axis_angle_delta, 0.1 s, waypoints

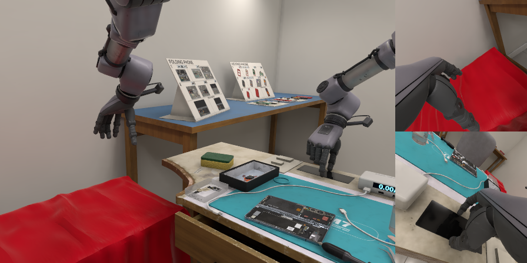R 160 -480 775, 0 0 -100, 14 99 0, 31, tips 15 15 124, 23 78 125, 5 44 74, -11 40 66, -27 37 59. L 619 -70 864, 0 0 -100, -100 0 0, 96, tips 15 12 123, 26 -105 124, 5 -106 125, -16 -106 122, -40 -102 103. Base. Camera -87 378 1077, 65 -72 -23, -74 -67 2

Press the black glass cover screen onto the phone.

right position: 0.0 0.0 -0.1; rotation: -0.64 0.18 0.75 0.7; gripper: 3.2; thumb: 0.0 0.0 0.0; index: 0.0 0.1 0.0; middle: 0.0 0.0 0.0; ring: 0.0 0.1 0.0; little: 0.0 0.0 -0.1
left position: 0.0 0.0 -0.1
base: 0.0 0.0 0.0
